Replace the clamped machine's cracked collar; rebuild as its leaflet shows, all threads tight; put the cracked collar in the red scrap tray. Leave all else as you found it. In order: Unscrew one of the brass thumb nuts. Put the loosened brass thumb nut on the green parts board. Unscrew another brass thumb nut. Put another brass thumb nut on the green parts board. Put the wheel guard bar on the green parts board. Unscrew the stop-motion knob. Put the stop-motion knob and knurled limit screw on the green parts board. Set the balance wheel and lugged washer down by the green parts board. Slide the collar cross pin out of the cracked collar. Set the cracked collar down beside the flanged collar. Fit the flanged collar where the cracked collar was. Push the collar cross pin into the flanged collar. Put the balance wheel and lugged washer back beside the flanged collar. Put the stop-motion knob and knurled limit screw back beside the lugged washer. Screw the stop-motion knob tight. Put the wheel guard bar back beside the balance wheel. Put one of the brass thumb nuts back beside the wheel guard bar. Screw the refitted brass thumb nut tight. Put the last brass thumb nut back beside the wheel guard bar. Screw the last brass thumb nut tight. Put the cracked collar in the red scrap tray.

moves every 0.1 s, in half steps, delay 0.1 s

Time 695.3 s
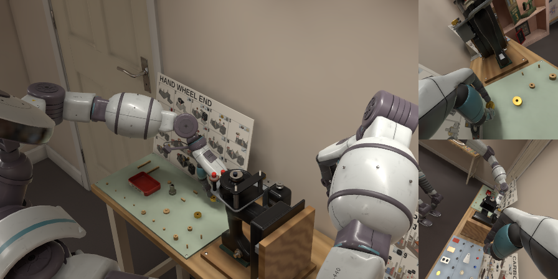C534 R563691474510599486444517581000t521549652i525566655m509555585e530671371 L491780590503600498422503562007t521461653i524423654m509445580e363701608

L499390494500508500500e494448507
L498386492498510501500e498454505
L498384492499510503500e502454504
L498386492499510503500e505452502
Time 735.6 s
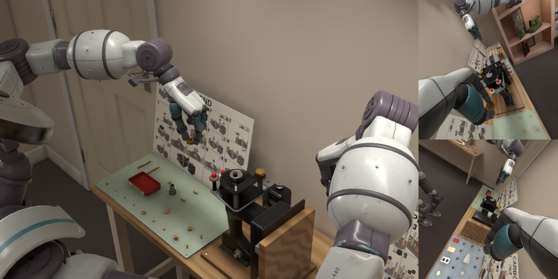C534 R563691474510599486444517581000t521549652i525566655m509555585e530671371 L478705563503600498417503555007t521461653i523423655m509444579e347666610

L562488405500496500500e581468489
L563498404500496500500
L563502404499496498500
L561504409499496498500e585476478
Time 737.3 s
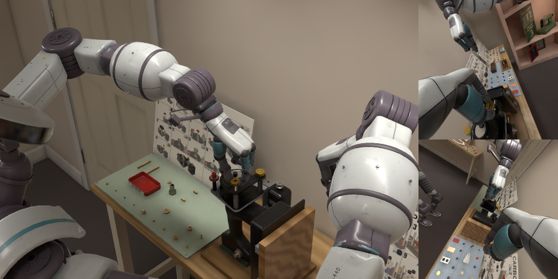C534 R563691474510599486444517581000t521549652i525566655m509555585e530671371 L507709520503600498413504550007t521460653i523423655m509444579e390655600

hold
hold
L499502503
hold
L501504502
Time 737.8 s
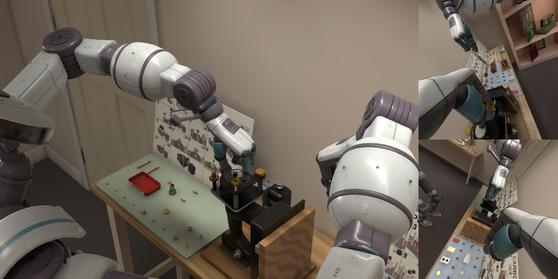C534 R563691474510599486444517581000t521549652i525566655m509555585e530671371 L507709520503600498413504550007t521460653i523423655m509444579e390655600

hold
L500504500
hold
L500504500
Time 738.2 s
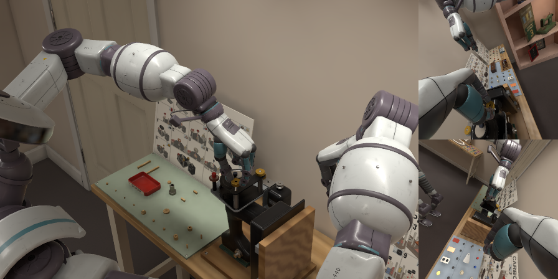C534 R563691474510599486444517581000t521549652i525566655m509555585e530671371 L508710521503600498413504550007t521460653i523423655m509444579e390656600

L500504500
L500504500
L500504500
L500506500
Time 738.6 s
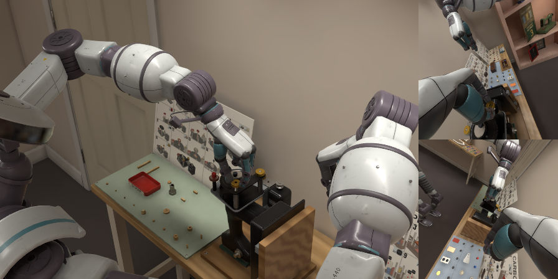C534 R563691474510599486444517581000t521549652i525566655m509555585e530671371 L507711521503600498413504550007t521460653i523423655m509444579e390656600

L500508500
L500508500
L500508500
L500508500
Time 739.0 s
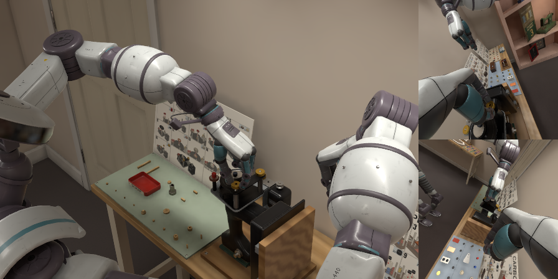C534 R563691474510599486444517581000t521549652i525566655m509555585e530671371 L508712521503600498413504550007t522460653i523423655m509444579e390657600

L500508500
L500506500
L500498500
hold
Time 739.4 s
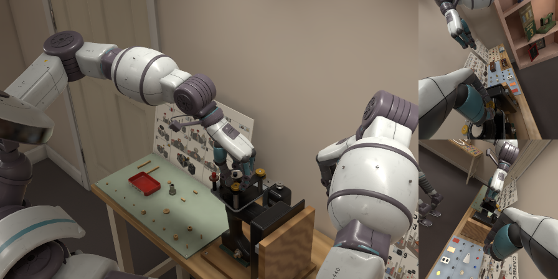C534 R563691474510599486444517581000t521549652i525566655m509555585e530671371 L507713520503600498413504550007t522461653i523423655m509444579e390658601

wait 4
L501500502t500493498i501508498
Lt500499500i500500501
Lt500501500i500499500
hold
Lt500501500i500500499
Li500499500
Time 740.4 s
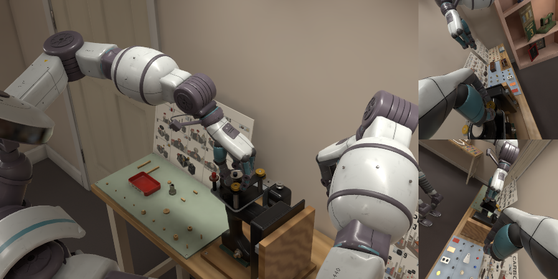C534 R563691474510599486444517581000t521549652i525566655m509555585e530671371 L507713521503600498413504550010t522463654i523421655m509444579e390658601

Lt500505500i499495500m500500501
Lt500506499i499494499m500500502
Lt500504499i500496499m500501509
Lt500501500i500499500m500501505
L507502510i500501500m500500504
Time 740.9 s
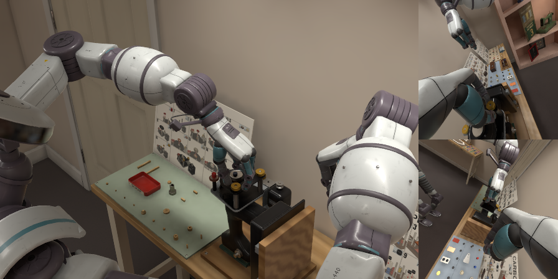C534 R563691474510599486444517581000t521549652i525566655m509555585e530671371 L507713521503600498413504550017t522468653i523416655m509445582e390658601

L519502531498500496500m500500503
L511500541497500495500
L485500538m500500503
L469500510m500500503e468500513
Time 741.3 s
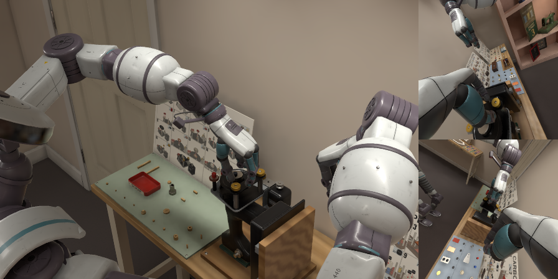C534 R563691474510599486444517581000t521549652i525566655m509555585e530671371 L510713525505600497413506550016t522468653i523416655m509446588e389660602

L474500472e492488502
L477498447m500500503e503482496
L467500443500500500500e500480496
L479504446i501507499m500500502
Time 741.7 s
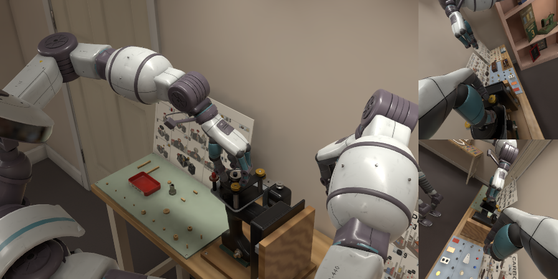C534 R563691475510599486444517581000t521549652i525566655m509555585e530670371 L505713523506600497413507549019t522468653i522411655m509446591e386659603

L525500451i501508499
L553500475i501503500
L546502518i500500501
L534504550i500499500e498512505
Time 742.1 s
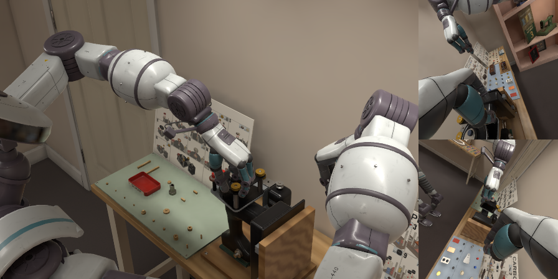C534 R563691474510599486444517581000t521549652i525566655m509555585e530670371 L507713513506600497414507550015t522468653i523418655m509446593e393657599

L538502557e502510504
L520502557t490493499
L475504551t492489498
L447502525t498496499
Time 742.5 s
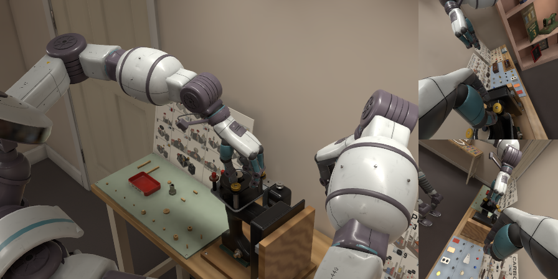C534 R563691474510599486444517581000t521549652i525566655m509555585e530671371 L513713523506600497413507550018t522470654i523417655m509446593e392660600

L454498482t501500500e473492508
L466496450e500478496
L464500446
L482506447i501507499
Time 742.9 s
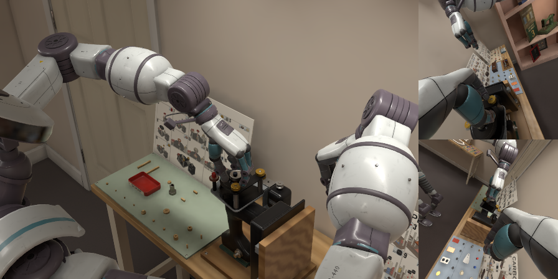C534 R563691475510599486444517581000t521549652i525566655m509555585e530670371 L505713523507600497413508549018t521466653i522411655m509446593e386659603

L528504452i501508499
L555500476i500503500
L544502519i500499500e524504491
L532502549e497508504
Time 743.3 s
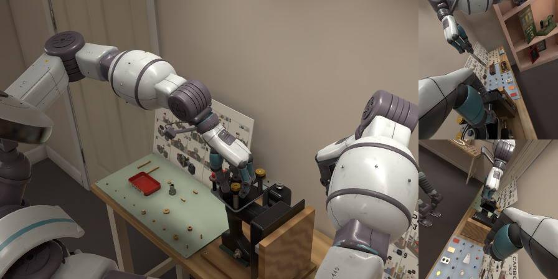C534 R563691474510599486444517581000t521549652i525566655m509555585e530670371 L507713514506600497414507550015t521467653i523418655m509446593e393658600

L537500556i500499500e502510504
L520504557t490494498e492514506
L476504553t492490498e451510523
L448502526t498496499
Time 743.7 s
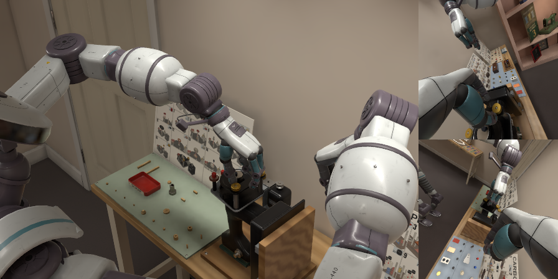C534 R563691474510599486444517581000t521549652i525566655m509555585e530671371 L513713523506600497413507550018t522470654i523417655m509446593e392660600

L454498482t501500500
L466496450
L466500445
L482506447i501507499e514484491
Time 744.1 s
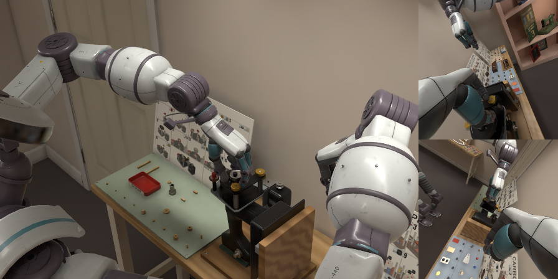C534 R563691474510599486444517581000t521549652i525566655m509555585e530671371 L504713523507600497413508549018t521467653i522411656m509446593e386659603

L528504452i501508499e550488479
L555500476i500502500e561492474
L546500518
L532502549i500499500
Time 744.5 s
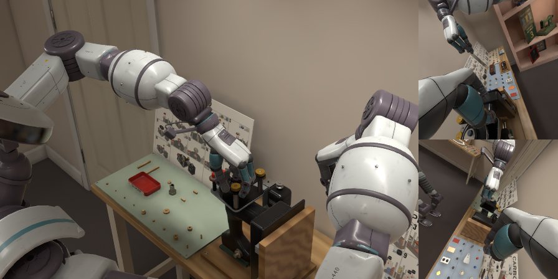C534 R563691474510599486444517581000t521549652i525566655m509555585e530671371 L507713513506600497414507550015t521467653i523418655m509446593e393657599

L536500558t495498500
L520502557t490494499
L476506553t492490499e453508522
L448504526t498497499
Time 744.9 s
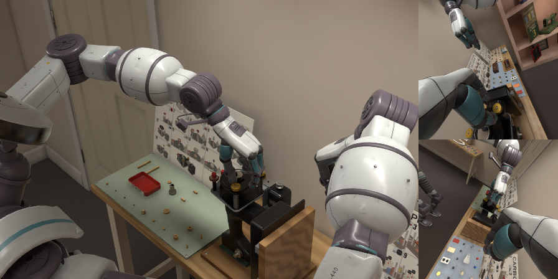C534 R563691474510599486444517581000t521549652i525566655m509555585e530671371 L513713523506600497413507549018t522470653i523417655m509446593e393660600

L455496484t501500500
L466496450
L466500445
L482506447e514484491
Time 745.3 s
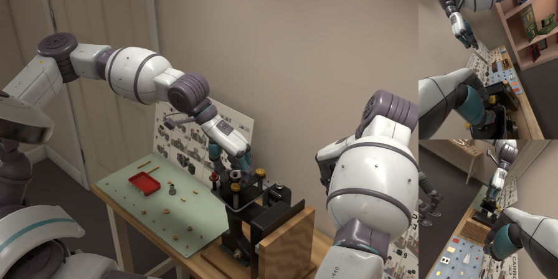C534 R563691474510599486444517581000t521549652i525566655m509555585e530671371 L505713524507600497413507549017t520467653i522413655m509446593e386659603

L528506452i501506499e550488479
L555500476i500502500e558498477
L546502518e524506491
L532502549i500499500
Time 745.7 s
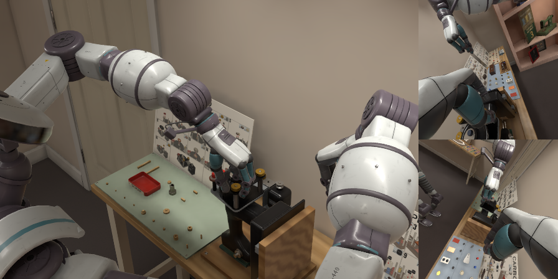C534 R563691474510599486444517581000t521549652i525566655m509555585e530670371 L507713514506600497414507550015t521467653i523417655m509446593e393658600

L535502556
L521500559t489495499
L477504555t491490498e451508523
L448504526t498496499
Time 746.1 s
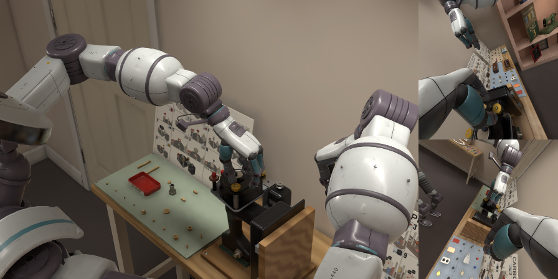C534 R563691474510599486444517581000t521549652i525566655m509555585e530671371 L513713523506600497413507549018t522470654i523416655m509446593e392660600

L456498481t501499500
L466498450
L464500446t502501500
L483504449t501501500i501506499e514484491
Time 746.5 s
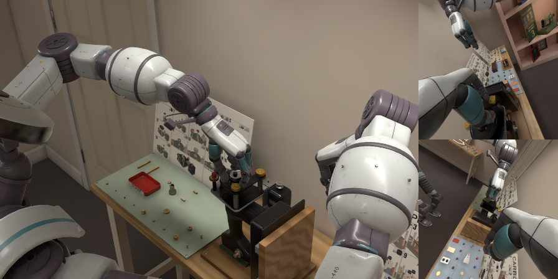C534 R563691474510599486444517581000t521549652i525566655m509555585e530671371 L505713523507600497413508549017t521466653i522411655m509446593e386659603

L528504452i501507499e550488479
L554500475i500502500e558496477
L543502517e525510493
L533500551e498514505
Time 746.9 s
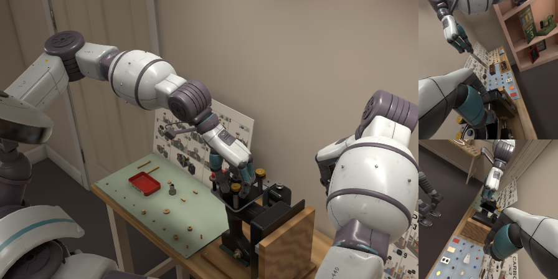C534 R563691474510599486444517581000t521549652i525566655m509555585e530670371 L507713513506600497413507550015t522467653i523417654m509446593e393658600

L536502558t495498500e502514504
L520502557t490494499
L478502552t492490499
L448504526t498497499
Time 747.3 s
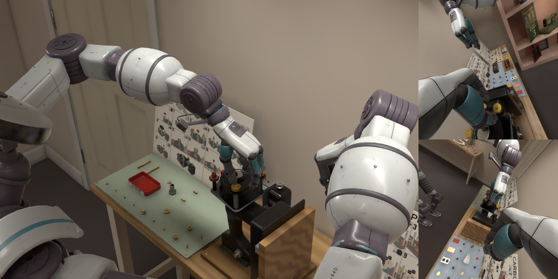C534 R563691474510599486444517581000t521549652i525566655m509555585e530671371 L513713523506600497413507550018t522469653i523417655m509446593e392660600

L455496484t501500500
L466496450e499484498
L466500445e498478496
L482504447
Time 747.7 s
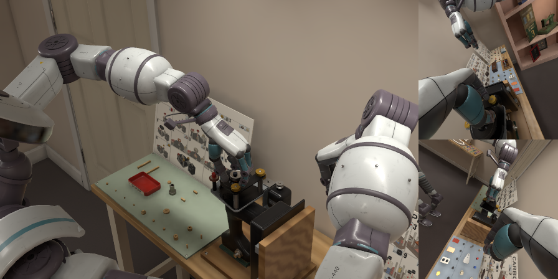C534 R563691475510599486444517581000t521549652i525566655m509555585e530670371 L505713523507600497413508549018t521466653i522411655m509446593e386660603

L528506452t500501500i501506499
L554500475i500502500
L543502517
L532502549i500499500e498510505
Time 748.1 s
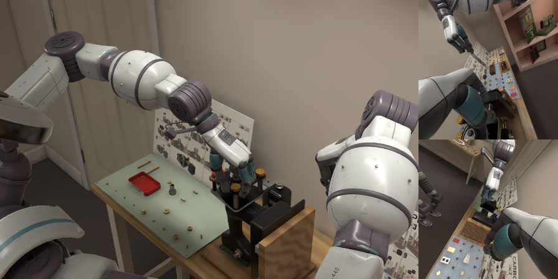C534 R563691474510599486444517581000t521549652i525566655m509555585e530671371 L507713513506600497414507550015t521467653i523417655m509446593e393658600

L536500558t495498500e501510502
L522502556t491493499e490508507
L475506551t494491499
L448504526t499497499
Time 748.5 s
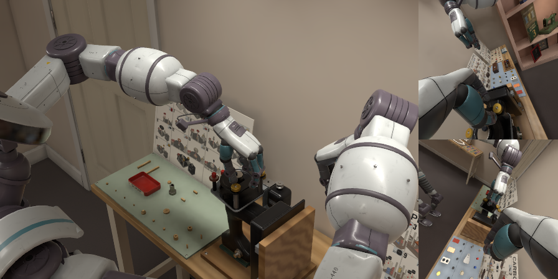C534 R563691474510599486444517581000t521549652i525566655m509555585e530671371 L513713523506600497413507550018t521469654i523417655m509446593e393660600

L455498484t501500500
L477496460
L495500469
Li501504500
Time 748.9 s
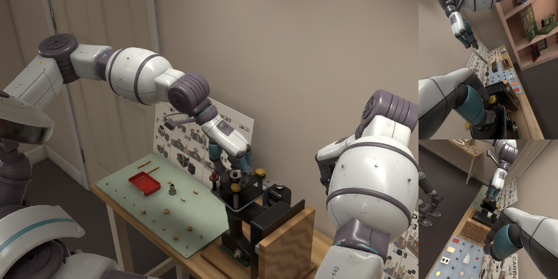C534 R563691474510599486444517581000t521549652i525566655m509555585e530671371 L505713523507600497413508549017t521467653i522413655m509446593e386660603

Li500504500
Li500504500
L486504493
L467504476i501505499e489486501
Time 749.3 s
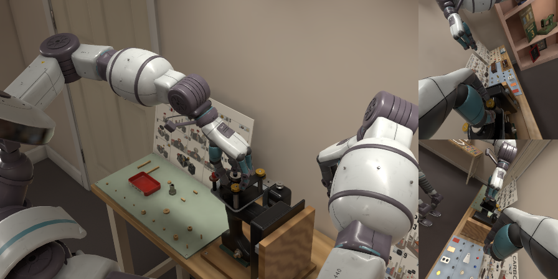C534 R563691474510599486444517581000t521549652i525566655m509555585e530671371 L505713522507600497413507550016t521467653i522415655m509446593e387660602

L481504460
L528504452i501507499
L556504474i500501500
L546502518i499498500
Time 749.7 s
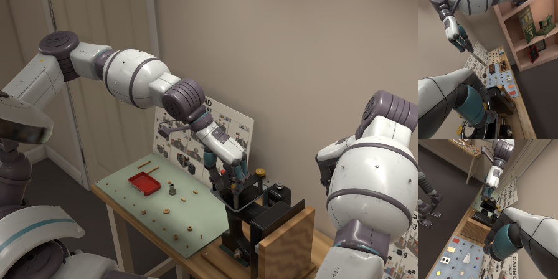C534 R563691474510599486444517581000t521549652i525566655m509555585e530671371 L504713515507600497413507550014t521467653i523419654m509446593e389658601

L533502551e497508504
L536500558i500498500e501510502
L521502559t489495499e488514508
L476506553t490490498e451512523
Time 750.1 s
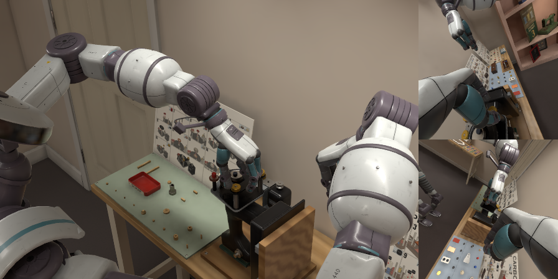C534 R563690474510599486444517581000t521549652i525566655m509555585e530670371 L511713520506600497413506549023t528475654i523417655m509446593e393659600

L448504526t498497499
L456496481t501500500
L466496450
L464500446
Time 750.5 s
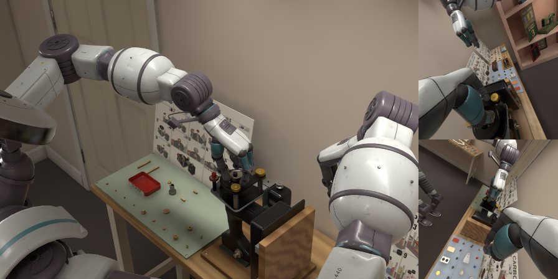C534 R563691475510599486444517581000t521549652i525566655m509555585e530671371 L506714525506600497413507549015t520466653i523416655m509446593e385661603

L483506449i501504500e514484491
L531506453i500504500e550486479
L557500476
L543502517
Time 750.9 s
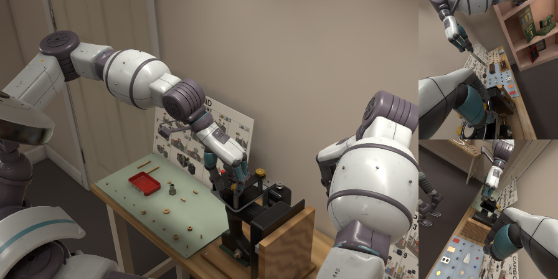C534 R563691474510599486444517581000t521549652i525566655m509555585e530671371 L504713515507600497413507550016t521467653i523416655m509446593e390658601

L530502550i500499500
L536500558e502512504
L522504556t490494499
L478506552t492491499
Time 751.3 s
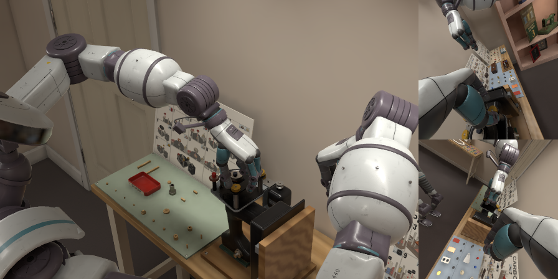C534 R562691474510599486444517581000t521549652i525566655m509555585e530671371 L511713521506600497413506549023t526474654i523416655m509446593e393660600

L448504526t498497500
L454496482t501500500i500501500e471490509
L464496451e498478496
L464498446i500501500
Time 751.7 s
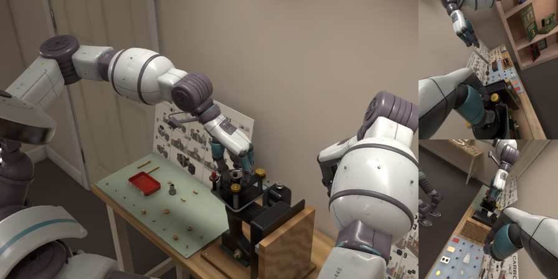C534 R564691474509599486444517581000t521549652i525566655m509555585e530671371 L507714527506600497413507550015t519466653i523416655m509446593e385661603

L482506447t501501500
L530508451i501504499
L557502476
L544502519e523506492
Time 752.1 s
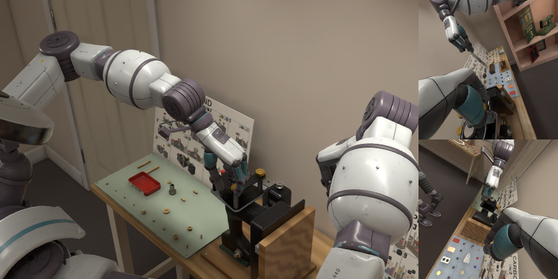C534 R563691474510599486444517581000t521549652i525566655m509555585e530671371 L504713515507600497413507550016t521467653i523417655m509446593e390658601

L530500550i500499500e495508504
L536500558e501512502
L520502557t489494499e490514507
L480506556t488490498e451510523
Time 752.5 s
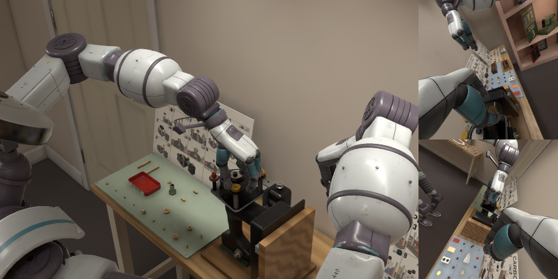C534 R562690474510599486444517581000t521549652i525566655m509555585e530671371 L511713520506600497413506549024t531475654i523417655m509446593e393660600

L451506527t496496499
L457496483t501500500
L466494450
L463500444
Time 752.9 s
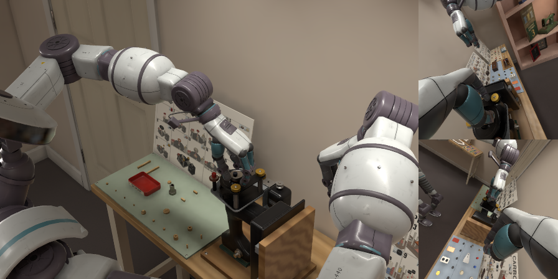C534 R563691475509599486444517581000t521549652i525566655m509555585e530671371 L506714526506600497413507549015t520466653i523416655m509446593e385661603

L483508449i500502500e511490495
L531508453i500502500e553490477
L557502476e559490475
L543504517
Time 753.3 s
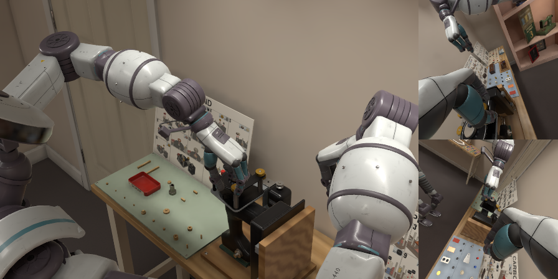C534 R563691474510599486444517581000t521549652i525566655m509555585e530670371 L504713515507600497413507550016t521467653i523416655m509446593e389658601

L532500549
L536498558
L520502561t489498500
L480506567t482495499e450508521
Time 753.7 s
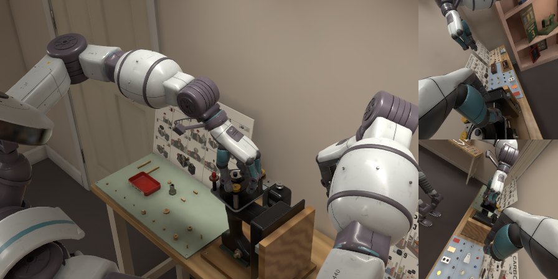C534 R563690473510599486444517581000t521549652i525566655m509555585e530671371 L511713519505600497413506549020t538472654i523417655m509446593e393660600

L456512538t485493498
L460500486t497498499
L467496447t501500500
L461496441t503501501
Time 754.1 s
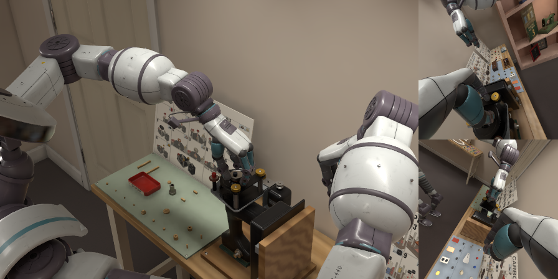C534 R564691475509599486443517581000t521549652i525566655m509555585e530670371 L506714526506600496413507549014t518466652i523417655m509446593e385661603

L478502444e512484492
L528506452i501507499e552488478
L558502477i500502500e558496477
L546500518i500500501e525508493
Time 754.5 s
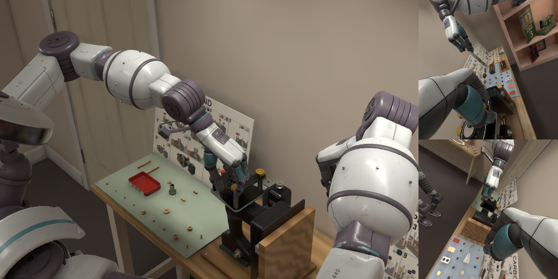C534 R563691474510599486444517581000t521549652i525566655m509555585e530671371 L504714515507600497413507549016t521467653i523417655m509446593e390658601

L530502550i500499500e496512506
L535500556t495497499
L531500552t489494499
L507502543t488490498
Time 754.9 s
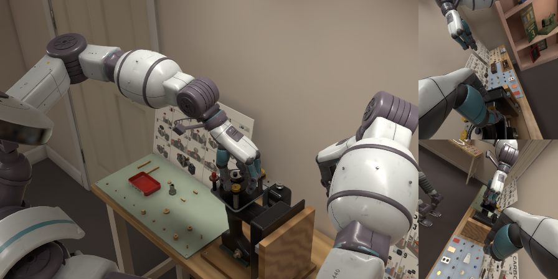C534 R563691474510599486444517581000t521549652i525566655m509555585e530671371 L511713520505600497413506549024t532476655i523417655m509446593e393660600

L478506515500496500500t496495499
L463502478500488500500t500499500
L468500464502488499500t501501500e489476501
L482500475502492499500e498478496
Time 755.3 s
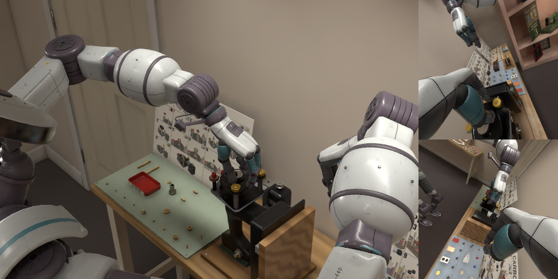C534 R564691475509599486444517581000t521549652i525566655m509555585e530671371 L510714523506600497412507546015t520466653i523417655m509446593e389660602

hold
hold
Lt500497500i500503500
Lt500495500i500504500
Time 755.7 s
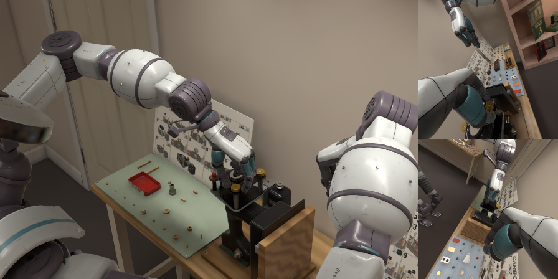C534 R563691474510599486444517581000t521549652i525566655m509555585e530670371 L507714520506600498410507543016t521467653i523417655m509446593e389658601

Li500504500
Lt500496500i500504500
Lt500496500i500504500
Lt501500500i500501500
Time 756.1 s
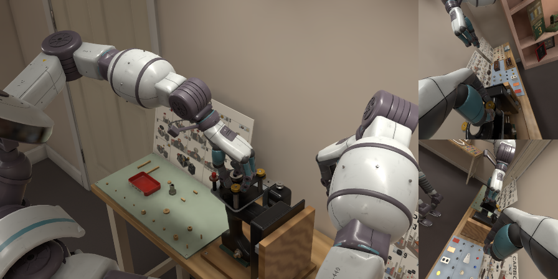C534 R563691474510599486444517581000t521549652i525566655m509555585e530670371 L507714520506600498410507543009t521463653i523421655m509446593e389658601

Lt502490497i502510497m500500498
Lt502479493i503520493m500501496
Lt503472490i505527490
Lm500500496
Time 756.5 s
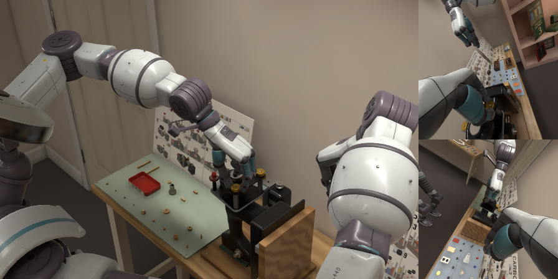C534 R563691474510599486444517581000t521549652i525566655m509555585e530670371 L507714520506600498410507543006t521461653i524423654m509446591e389658601

Lt503473490i505527489m500500496
Lm500500496
Li502527489m500500496
hold
